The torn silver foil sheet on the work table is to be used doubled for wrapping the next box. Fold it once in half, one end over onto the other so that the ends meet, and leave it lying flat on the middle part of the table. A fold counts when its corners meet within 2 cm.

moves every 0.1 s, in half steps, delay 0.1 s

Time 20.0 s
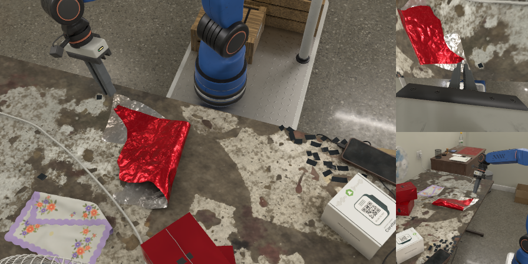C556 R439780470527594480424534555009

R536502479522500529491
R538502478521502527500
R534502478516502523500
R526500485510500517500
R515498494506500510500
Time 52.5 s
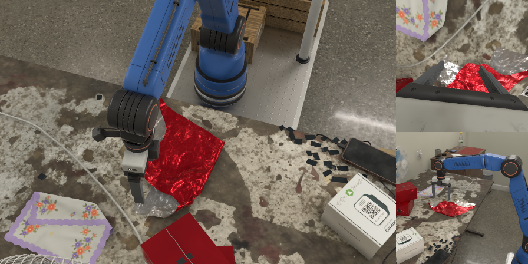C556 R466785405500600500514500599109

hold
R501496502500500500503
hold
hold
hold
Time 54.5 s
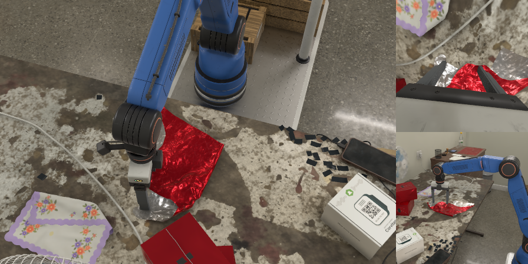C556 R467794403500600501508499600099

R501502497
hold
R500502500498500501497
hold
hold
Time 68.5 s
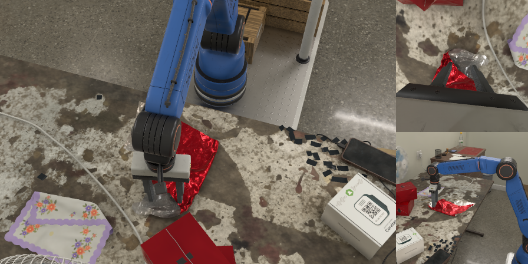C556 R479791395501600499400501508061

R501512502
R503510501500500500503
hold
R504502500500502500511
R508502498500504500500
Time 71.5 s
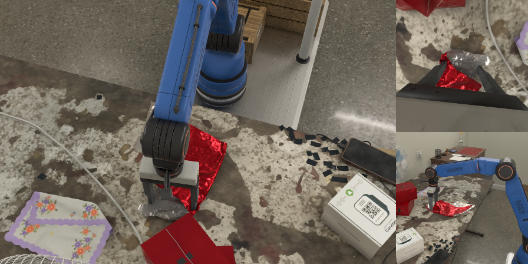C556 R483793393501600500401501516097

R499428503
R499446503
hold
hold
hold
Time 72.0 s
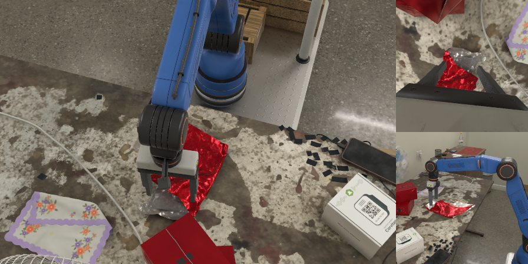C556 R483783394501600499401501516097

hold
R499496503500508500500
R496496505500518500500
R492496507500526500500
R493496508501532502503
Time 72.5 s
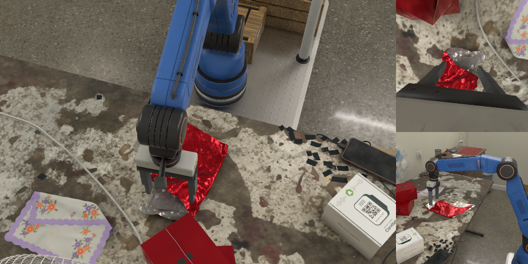C556 R482783394501600499403501525097

R493494508501536502500
R492494509500536500504
R492496509500536500500
R492496509500534500500
R492494509500534500500
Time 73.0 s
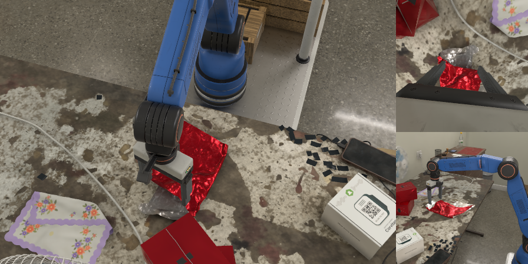C556 R480783396500600500417500555101

R492494509500536500500
R491496508500536500500
R491496508500536500503
R492496509500536500500
R492496509500534500504
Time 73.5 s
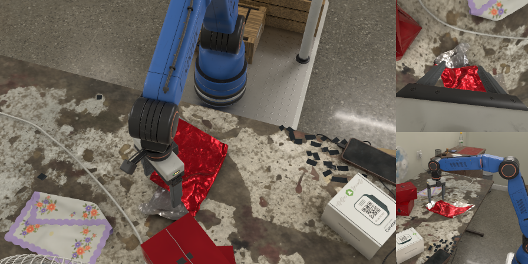C556 R477783398500600500440500580101

R492496509502534499500
R492496509502536499505
R493496508501536502500
R493496508501536502500
R492496509500536500500
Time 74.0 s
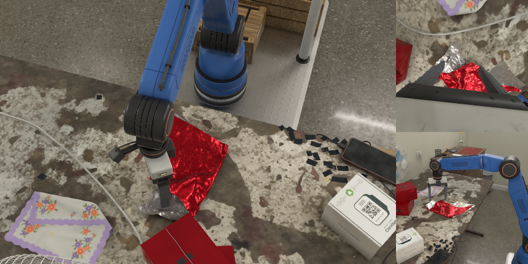C556 R475783400500600501470499595106

R490496510500534500503
R492494509500534500500
R492498507500534500500
R492508507500530500500
R495520507501522502500
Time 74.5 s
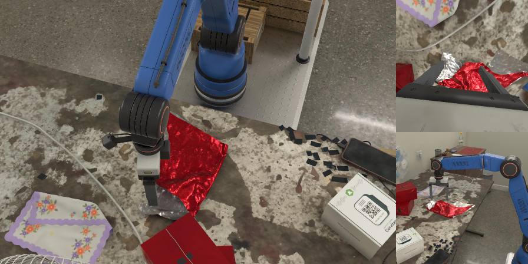C556 R472783402500600501502499600109

R499532505501512502500
R501538502
R500530500
R502520499
R503514501
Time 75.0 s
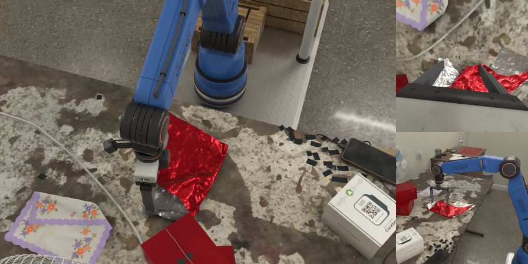C556 R471792403500600502510498599109

R501510502500500500496
R500504500
R501504497500500500490
R501504495500500500490
R501504490500500500490
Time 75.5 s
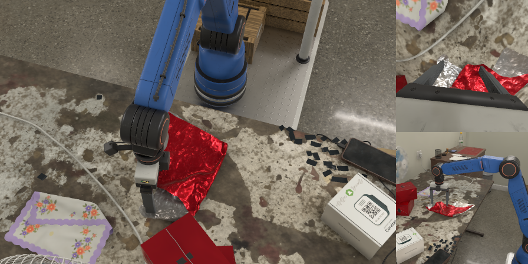C556 R471794403500600501510499600100

R501504490500500500490
R499504491500500500490
R501504495500500500490
R501504497
hold
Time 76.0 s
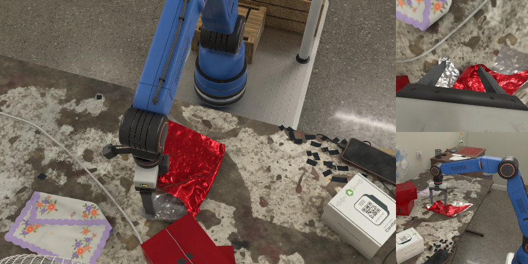C556 R471794401500600501510499599098

R501504502500500500497
hold
hold
hold
hold
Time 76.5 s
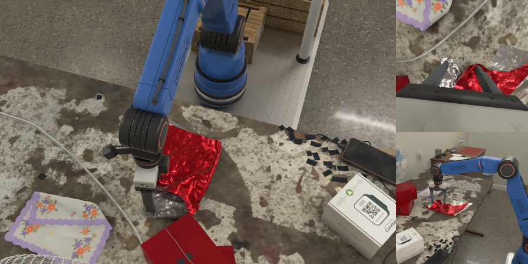C556 R471794400500600501510499599086

hold
hold
hold
R501496502
R501484502
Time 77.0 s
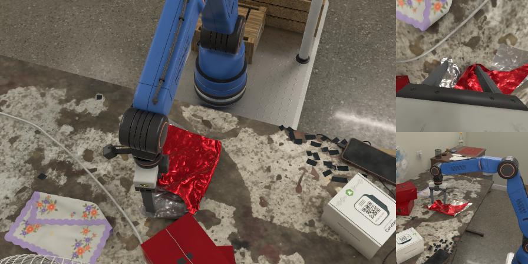C556 R471794400500600501510499599086

R503452501
R503430501
R501446502
hold
hold
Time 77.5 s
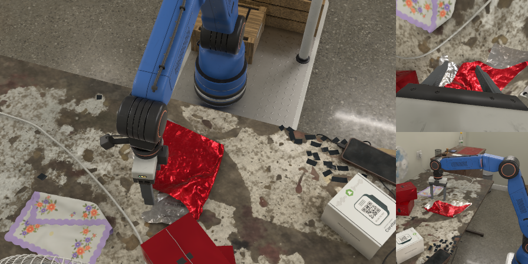C556 R471783400500600501510499599086

hold
hold
hold
R504496500500492500500
R507496496500484500497
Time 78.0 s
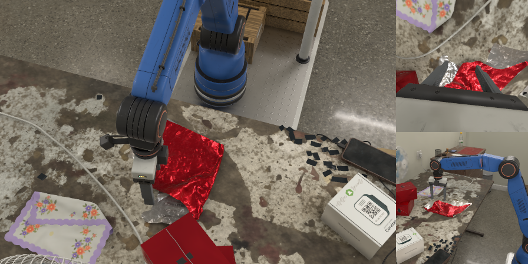C556 R471784400500600501509499600086

R510496494500474500500
R512494493500466500500
R512494493498464501500
R511494491498464501496
R512494493500464500500
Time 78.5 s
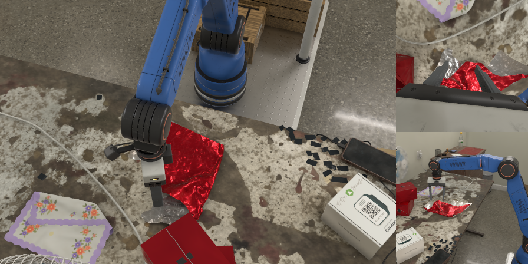C556 R474783398500600501481499598078

R514496492500464500500
R514496492500464500500
R514494492500464500495
R512496493500464500500
R512496493500464500500
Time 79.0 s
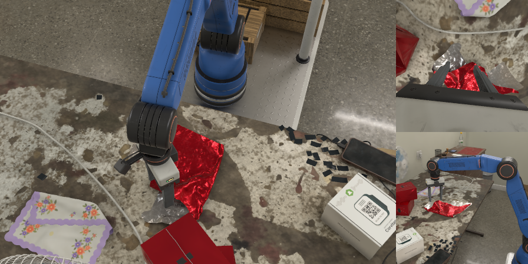C556 R477783396500600501449499586073

R511496491500464500500
R511496491497464499495
R512496493497464499500
R514494492500464500500
R514494492500464500500
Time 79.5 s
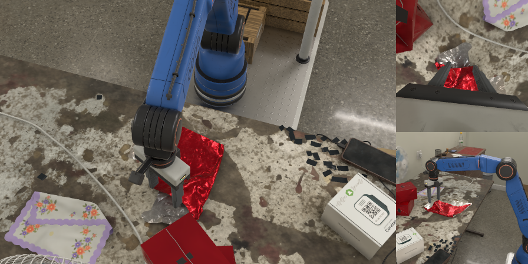C556 R480783394501600500423500564068

R512496493500464500495
R512494493498462501500
R514496492500462500500
R512494493500464500500
R512496493500464500495
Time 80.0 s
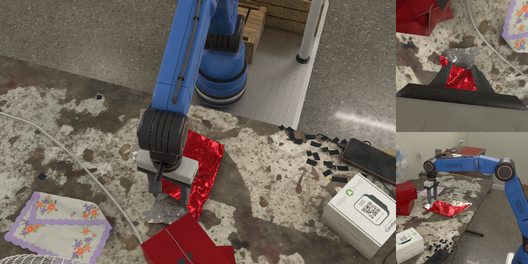C556 R483783391501600500406501533063

R512496493499464498500
R512498493499466498500
R510508494498470501500
R509518495498476501500
R505532497500488500500
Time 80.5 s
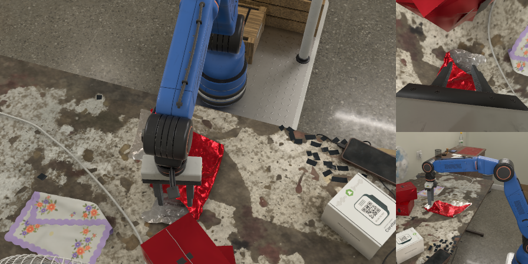C556 R486784389501600500400501502058

R502538499
R501532502
R501520502
R501514502
R501510502
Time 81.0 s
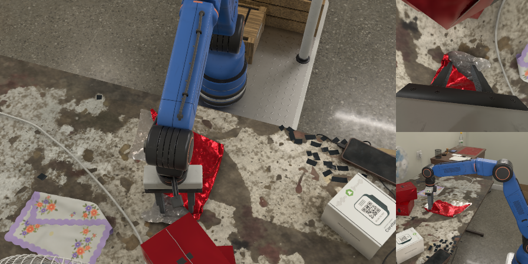C556 R486793389501600500400501499058

R503504501
R504504500500502500508
R507502500
R511502498499502498515
R511502498499504498500
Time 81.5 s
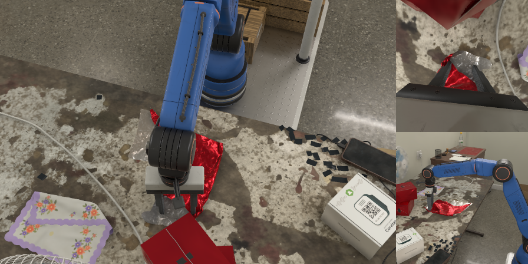C556 R487794388501600500400501500073

R512502500501504497507
R510502501500504496500
R509504499
R507504500
hold
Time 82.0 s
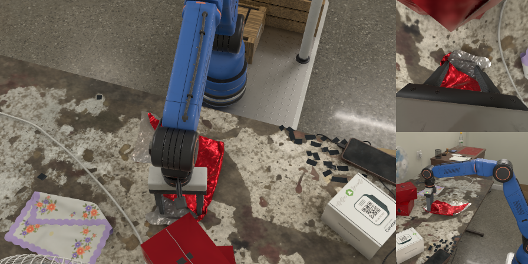C556 R489794388501600500400501503080

hold
hold
hold
R503494501
R503482501
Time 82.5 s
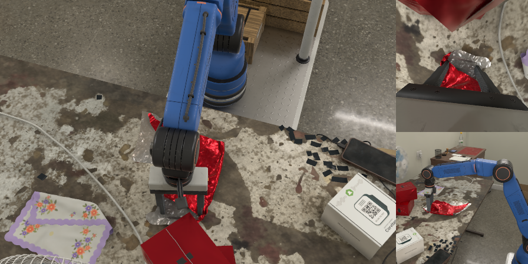C556 R489794388501600500400501503080

R502458503
R502438508499502498503
R507418517
R516406523500506500513
R533406529501516502500
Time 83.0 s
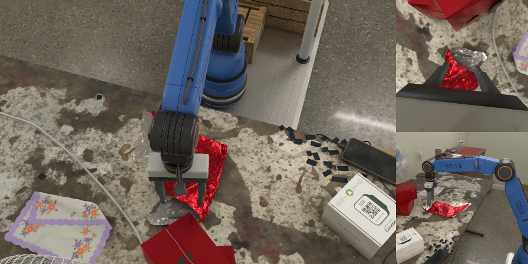C556 R490779390502600499400502504093

R550416534501526502513
R562426536501530502500
R570432538501528502508
R579442537501518502500
R586446536501510502506
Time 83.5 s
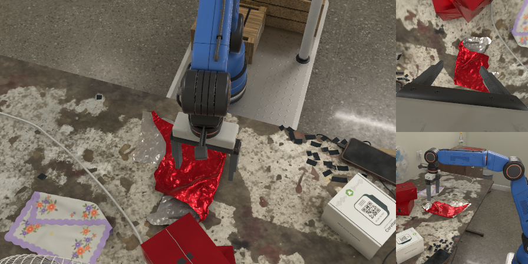C556 R505759399500600499404500528114

R590454531502504499500
R591458530501500497504
R594464526
R597466524500500500503
R595476521
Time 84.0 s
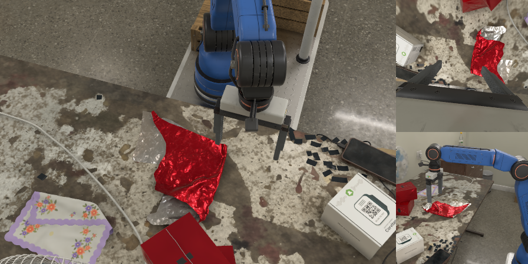C556 R530748406499600499405500530127

R589482518
R567490512
R543494507
R519496505501500497500
R506496503
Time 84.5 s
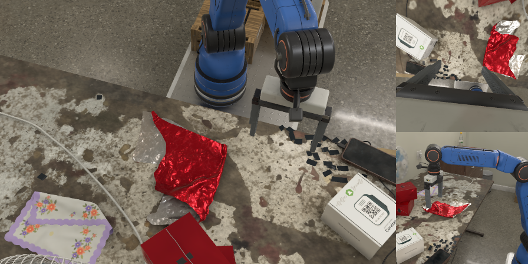C556 R548746409499600500405499530127

hold
hold
hold
hold
hold
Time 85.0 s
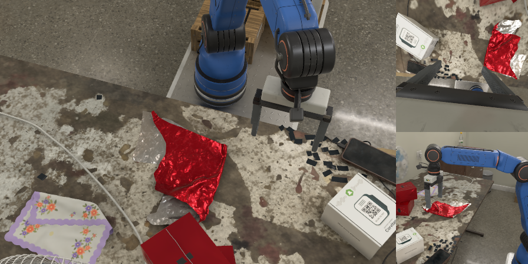C556 R548746409500600500405500530127

R498498504
hold
R499496503
hold
hold
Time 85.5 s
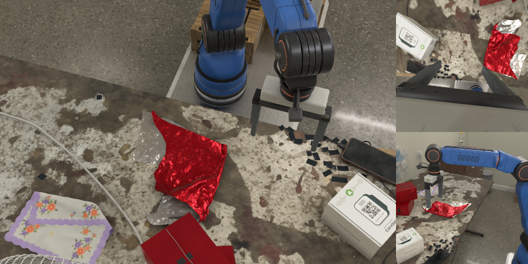C556 R548746410500600500405500530127

R478496499500500500491
R453496495500500500472
R428500491500502500500
R410502488500504500460
R400504486500504500460
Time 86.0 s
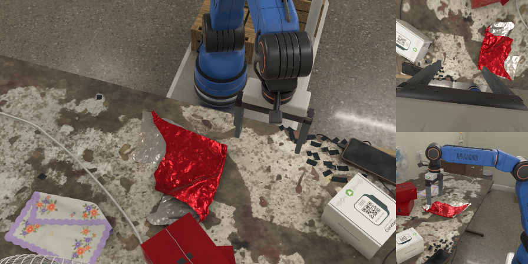C556 R536746408500600500405500531116

R400508486500504500462
R401512488
R401516488498502501460
R402520487498504501460
R405526488498504501460
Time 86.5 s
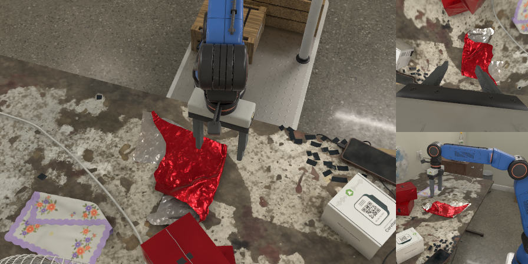C556 R509750404502600500406502534069

R408534489499504503471
R412542488499502503464
R421556491499502503500
R431566493498502501491
R454580497
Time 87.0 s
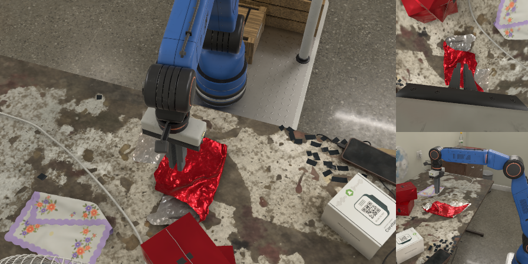C556 R485763401501600500407501536000

R474588499
R491580501
R498566501
R504552500
R508544498
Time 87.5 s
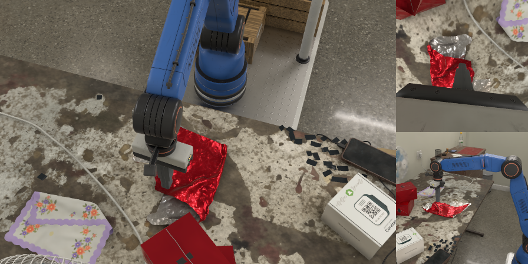C556 R480785401501600499407502537000

R509532499
R509524499
R506518499500502500500
R504516500500502500514
R508506498500500500500
